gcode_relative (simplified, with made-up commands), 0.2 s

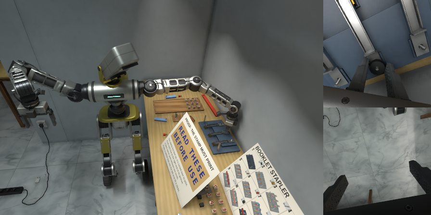R 317 -340 324, 0 0 -100, 0 100 0, 110. L 221 733 50, 0 0 -100, -80 60 0, 29. Base. Camera 1097 106 1009, -77 14 -63, 16 99 4

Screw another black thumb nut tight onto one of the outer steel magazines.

T2 G91 G1 X-0.1 Y-0.1 Z6.9 A0.0 B0.0 C0.0 S38.3
